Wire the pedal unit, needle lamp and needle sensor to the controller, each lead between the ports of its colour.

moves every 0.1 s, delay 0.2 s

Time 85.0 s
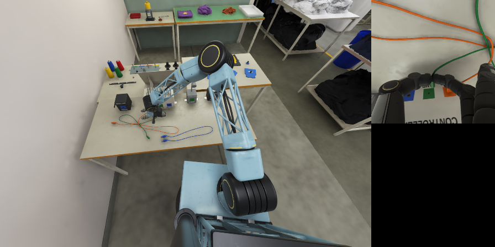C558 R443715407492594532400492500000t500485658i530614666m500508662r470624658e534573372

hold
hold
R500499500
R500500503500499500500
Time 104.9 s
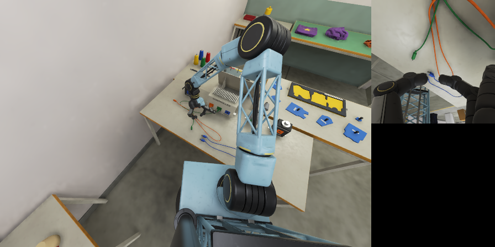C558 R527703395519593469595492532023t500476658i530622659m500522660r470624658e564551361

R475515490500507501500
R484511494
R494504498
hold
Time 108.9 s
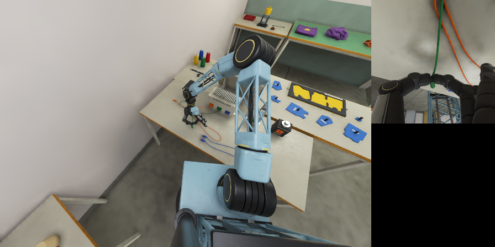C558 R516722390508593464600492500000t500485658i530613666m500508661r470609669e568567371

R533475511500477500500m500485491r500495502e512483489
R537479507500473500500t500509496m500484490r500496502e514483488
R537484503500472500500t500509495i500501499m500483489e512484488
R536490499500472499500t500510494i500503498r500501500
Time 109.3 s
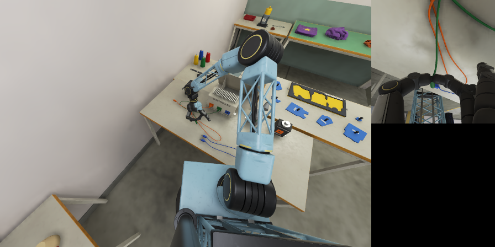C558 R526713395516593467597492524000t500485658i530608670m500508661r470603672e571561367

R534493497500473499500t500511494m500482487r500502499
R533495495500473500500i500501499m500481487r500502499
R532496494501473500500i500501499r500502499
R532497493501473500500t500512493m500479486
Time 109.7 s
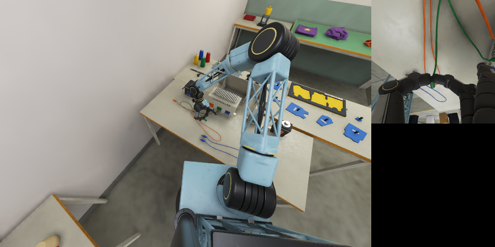C558 R541708395527593476579492560000t500485658i530609669m500508662r470602673e576555362

R531498493501473500500i500498501m500479485
R531499492500473500500t500513493m500478484r500499500
R532500492500473500500
R532500492500473500500t500514492i500496502m500476483r500498501
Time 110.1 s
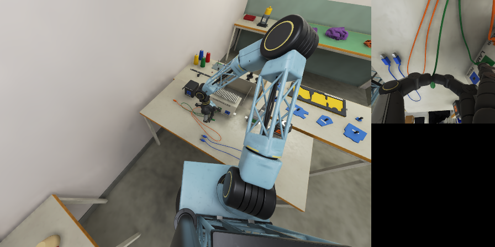C558 R555707393534594490549492587000t500485658i530609669m500508662r470604672e582548356

R532501491501473500500e511484483
R532501491501473501500t500514491i500496502m500474481r500498501
R532502490500473501500t500515491i500495502m500474481r500498501
R534503490500473500500m500474480r500497501
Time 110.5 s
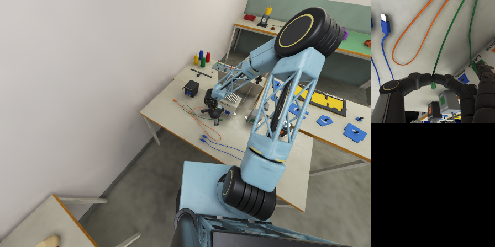C558 R570707389534594506506492599000t500486658i530604672m500507662r470602673e589541347

R535503490500473500500t500516490i500496502m500473479r500498501
R536503490500473501500m500472479r500498501
R538504489500473501500t500517489i500498502m500472478r500498501
R542506488500473501500e537499476
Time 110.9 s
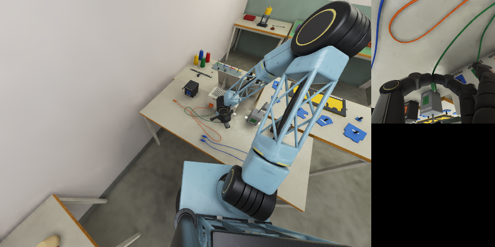C558 R584708386529594518466492594000t500486658i530600674m500507662r470600674e598537339

R546507487500473501500i500497501m500471477r500497501e543502472
R551509487500478501500e543505472
R554510487500485501500e540508474
R553512489500492500500t500518488i500499501m500470476r500498501e537510478
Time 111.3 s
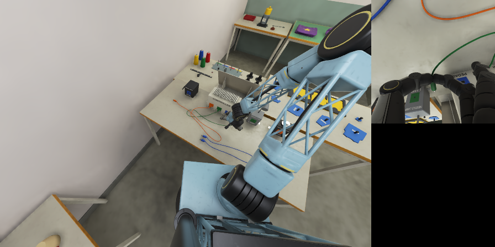C558 R599711381519595526436492576000t500486658i530598675m500507662r470598675e610537331

R553513491500497500500e532512482
R547513496e525513488
R537512503e517512496
R523509505t500516490i500499500m500472479
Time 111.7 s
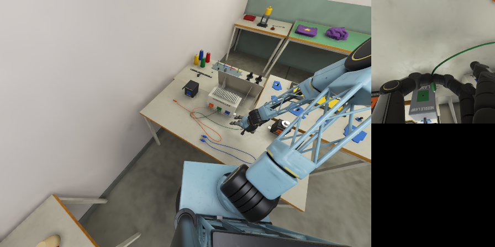C558 R624716377514595529425491566000t500486658i530596676m500507662r470595676e627542321

R510504503t500515491i500498500m500475482r500499501
R502500500t500513492m500477484
Rt500510494i500498501m500482488r500497501
Rt500509495m500483489r500499500
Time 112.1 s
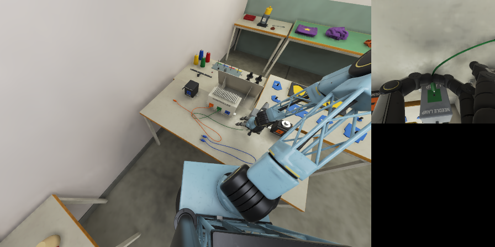C558 R633719378514595528425491566000t500486658i530594677m500507662r470594676e630544321

Ri500501500
R500501500499500500500r500502499
R503503502496500501500
R506503508494500501500e469495528
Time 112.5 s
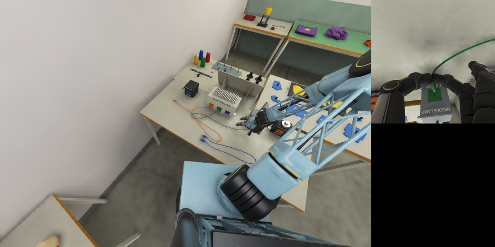C558 R633719378514595529425491566000t500486659i530593677m500507663r470593677e630544321

R506503509494500501500t500511494m500481488r500501500e462496533
R504503506494500502500t500512493m500479485e458498535
R503501504495500501500t500511493m500481486e456499534
R504499507496501500500t500513492m500478484e455500532
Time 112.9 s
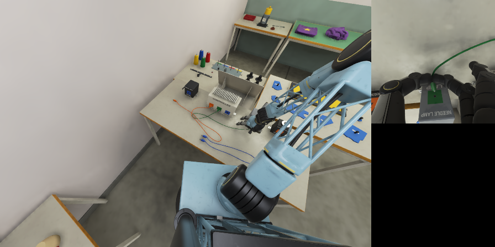C558 R635721380512597521425495566000t500486659i530594677m500507663r470594676e616543334

R504500506495501500500t500510494i500499500m500482488r500498501e455504533
R504502506495500501500m500483489r500499500e454509534
R505502507495500501500i500501500e454512533
R506500509495500500500e461512527
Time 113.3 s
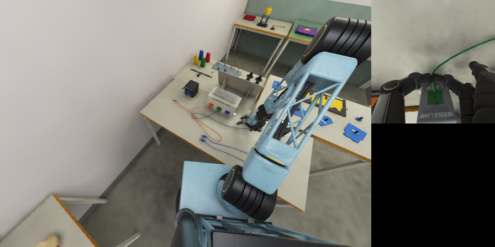C558 R636721382511598515426498567000t500486659i530593677m500507663r470594677e598545347

R508499511496500500500e474511519
R507500508e486509512
R500500500500500500500m500482488r500501500
hold
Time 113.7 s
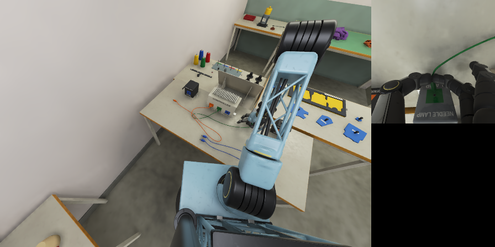C558 R639721385510599510426501567000t500486659i530595677m500507663r470593676e589548354

hold
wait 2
Ri500505497r500505498
Ri500516491r500516491
Ri500516491r500516491
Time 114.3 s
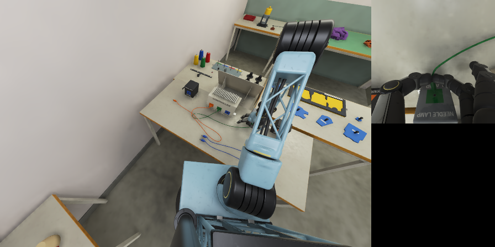C558 R638721385510599510426501567000t500486659i530595677m500507663r470595676e588548354

Ri500516490r500516490
Ri500515489r500515489
Ri500515488r500514489
Rr500511491
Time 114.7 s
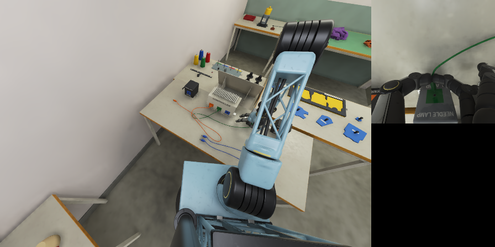C558 R638721385510599510426501567000t500486659i530611668m500507663r470611668e588548354

Ri500507494
hold
hold
R493500489501500501500
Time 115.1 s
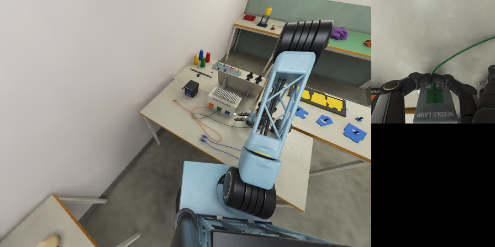C558 R638721385510599510426501567000t500486659i530626656m500507663r470625656e588548354

R487500480502500503500
R489500479503500506500e535488475
R494499487504500508500e540493474
R495500492505500510500e543496472
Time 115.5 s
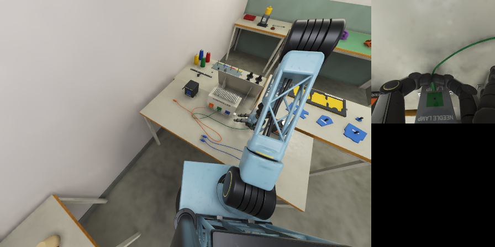C558 R635721381508599511426499567000t500486659i530627655m500507663r470625656e593545350

R498499494506500511500e546499469
R499499495507499512500e546502469
R500500497508499513500e545505469
R501500498509500514500
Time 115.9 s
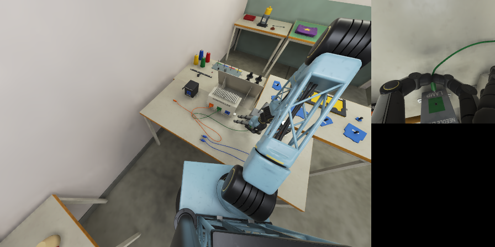C558 R633721377494598519427483566000t500486659i530627655m500507663r470625656e614544336

R502500499509500515500
R503500500510500516500
R503500502510499517500
R504500504510499517500
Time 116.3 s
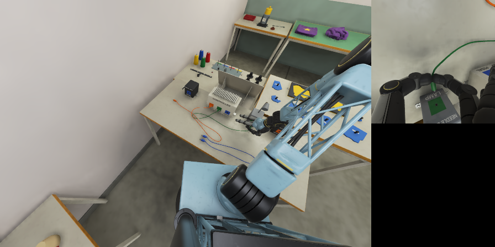C558 R633721376478593528431464563000t500486659i530627655m500507663r470625656e627547327

R506501507509500516500
R510501513507500513500
R513500518506500509500e515521502
R512500520503500505500
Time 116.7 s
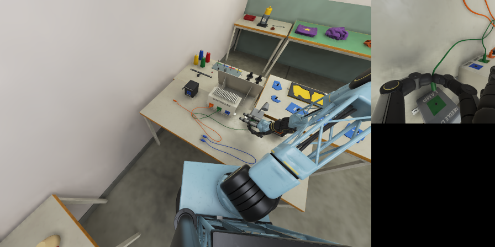C558 R634721378457581540442442556000t500486659i530627655m500507663r470625656e642555319

R510500518
R506500510
hold
hold
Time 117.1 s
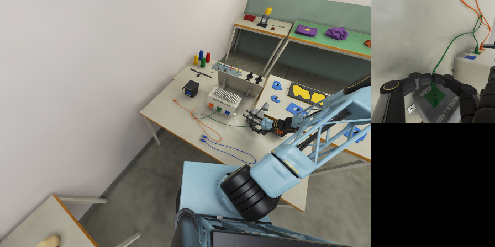C558 R639721387450575543447434553000t500486659i530627655m500507663r470625656e645563322

hold
R501499502
R502499503
R502499503
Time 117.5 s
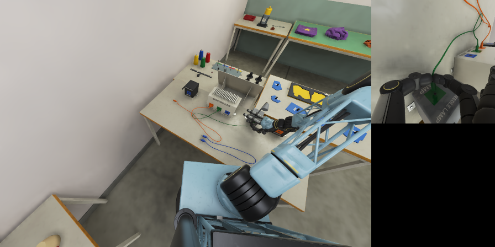C558 R639721387450575543447434553000t500486659i530627655m500507663r470625656e645562322

R501499502
R501499502
R501500503
R502500504500501500500
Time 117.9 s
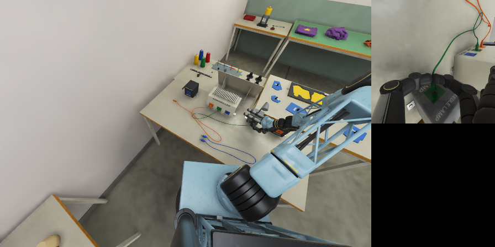C558 R640720388450575543447434553000t500486659i530627655m500507663r470625656e645563322

R503499505
R504499506499501501500
R505500507
R505500508
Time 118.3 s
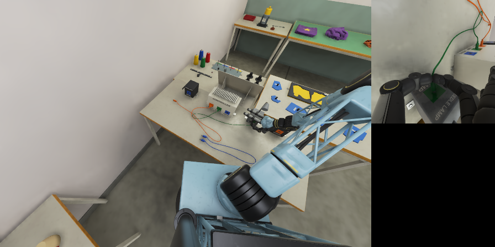C558 R640720389450575544448434554000t500486659i530627655m500507663r470625656e645563323

R506499508
R507499507
hold
hold
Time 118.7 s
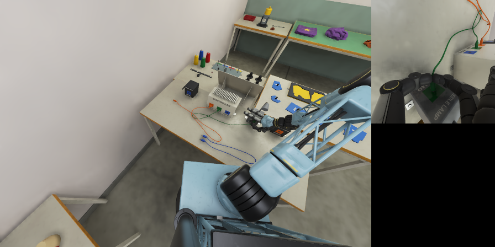C558 R641720390450575543449434555000t500486659i530627655m500507663r470625656e645564324

R508499505
R510499505
hold
R510499506
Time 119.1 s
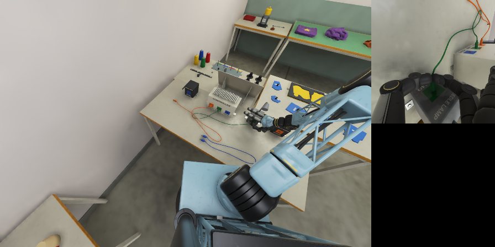C558 R641720390450575543449434554000t500486659i530627655m500507663r470625656e645564324

hold
hold
hold
R508500506
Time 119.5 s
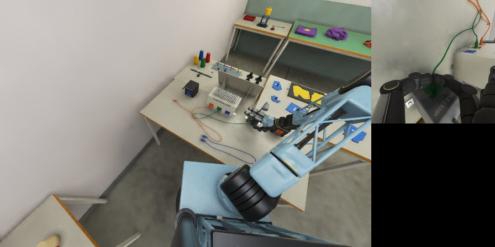C558 R642720391449575543448434554000t500486659i530627655m500507663r470625656e645564324

R509500507
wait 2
R506501505m500486492
R503501502
R501500501
R499500499
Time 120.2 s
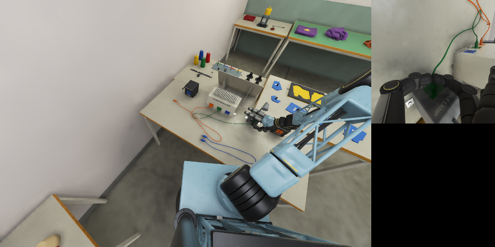C558 R642720390450575543448434554000t500486659i530627655m500507663r470625656e645563324

R499501499
hold
hold
Rt500504499i500498502m500501497r500499501
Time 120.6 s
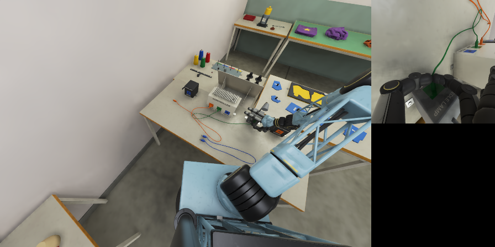C558 R641720390450575543448434554000t500486659i530627655m500507663r470625656e645563323

Rt500501498m500505496
Rt500497498m500510495
Rt500491499m500513496
Rt500488500m500512500
Rt500491501m500506502
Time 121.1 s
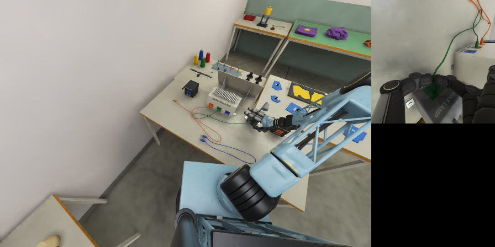C558 R641720390450575543448434555008t500484657i530625657m500516658r470625657e645563323

Rt500495500
hold
hold
hold
R501491488
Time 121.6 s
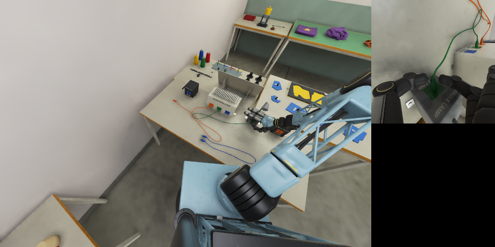C558 R641720390450575543448434555023t500476657i530625657m500522660r470625657e645563323

R500483475
R494480462e496475478
R484482456e493473477
R473484457498500498500
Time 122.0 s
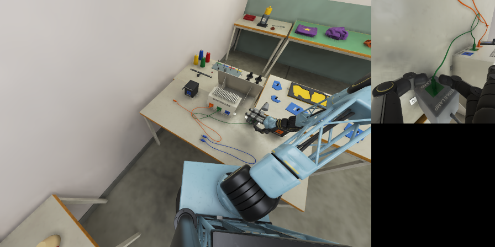C558 R641715383450575544448434555023t500476657i530625657m500522660r470625657e644559320

R464484462496500496500
R454483473494499494500
R448484484492498492500
R444485495492496488500e451464512
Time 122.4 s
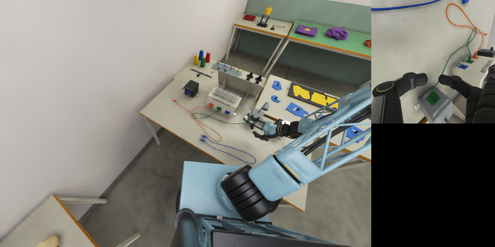C558 R629708366454578542446438557023t500476657i530625657m500522660r470625657e640546311

R444486504493493486500e448467516
R448489510493491486500e454475514
R453491513494490487500e458482513
R461493513495490489500e460486516
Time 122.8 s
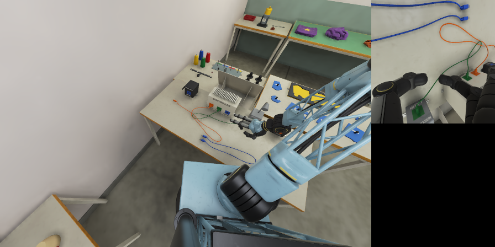C558 R604702365468590528430457558023t500476657i530625657m500522660r470624657e617529314

R470495512496492492500e463490518
R477497510496493494500e466494518
R480499509497494494500
R479498509497494494500
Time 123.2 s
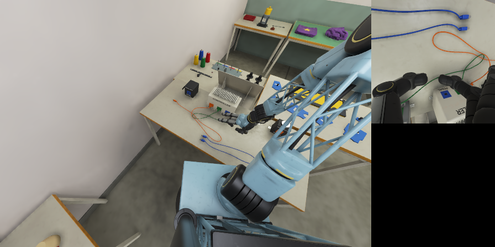C558 R591700369478596519419471551023t500476657i530625657m500522660r470624657e602525320

R478498509497494494500e460496516
R478498510497493494500e461497515
R480499511497492494500e461498515
R479499511497492495500e460499514
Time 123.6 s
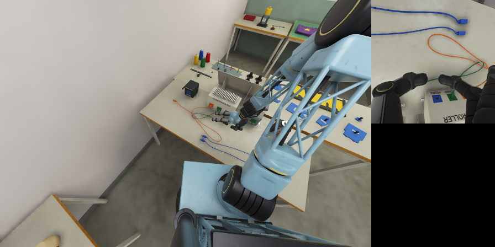C558 R582700373485598513412480544023t500476657i530625657m500522660r470624657e586523327

R478499510497493495500e460500512
R478498511497493494500e460501510
R476498514497491494500e460502510
R473499515496489495500e461504510
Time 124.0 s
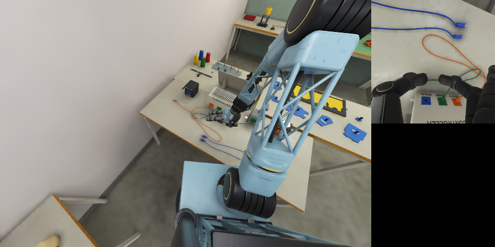C558 R574699377490599509407488536023t500476657i530625657m500522660r470624657e573523331

R471499517496488495500e463505510
R465500520498485495500e464506509
R456500525499482496500e464507509
R452500529502480497500
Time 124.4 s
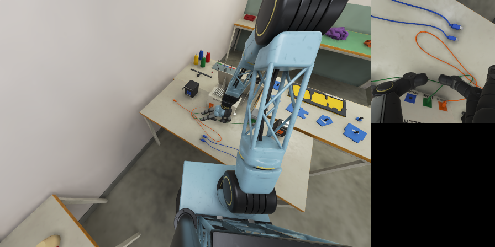C558 R563699384497600502402496520023t500476657i530625657m500522660r470624657e558524335

R452500530505479499500
R453500530508478500500
R454500530509478501500
R453500532510479500500
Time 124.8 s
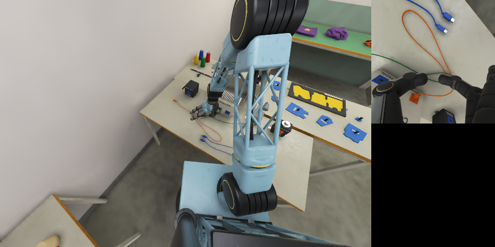C558 R543699396499600506400500490023t500476657i530625657m500522660r470624657e545527338

R455501532510480499500
R455501532511480499500
R455502534512480499500
R457502535512481498500
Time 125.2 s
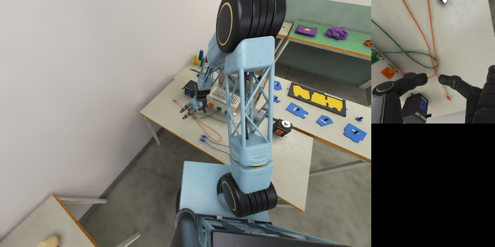C558 R521699412496598520410505457023t500476657i530625657m500522660r470624657e535531341

R458503535512483497500
R458504536512484497500
R459504537512485497500
R462506539511486496500
